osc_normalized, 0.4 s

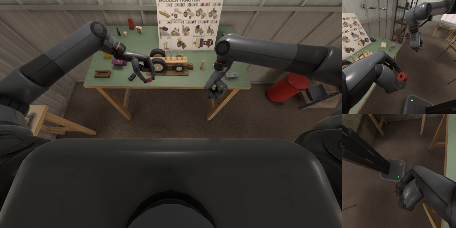R 360 -219 1015, -64 -49 -60, 1 77 -64, 0, tips 23 44 80, 24 48 124, 6 44 75, -13 40 66. L 447 100 1063, -63 -35 -69, -57 82 10, 10, tips 16 -26 123, 25 -62 125, 6 -45 64, -14 -43 57. Base. Head 0 69. Camera 98 0 1505, 37 0 -93, 0 -100 0

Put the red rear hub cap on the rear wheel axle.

[0.000, -0.002, -0.002, 0.000, 0.000, 0.000, 1.00, 0.000, 0.000, 0.000, 0.000, 0.000, 0.000, 0.000, 0.000, 0.000, 0.000, 0.000, 0.000, 0.001, 0.000, -0.003, 0.000, 0.000, 0.000, 1.00, 0.000, 0.000, 0.000, 0.000, 0.000, 0.000, 0.000, 0.000, 0.000, 0.000, 0.000, 0.000, 0.603, -0.002, -0.006, 0.000, 0.000]
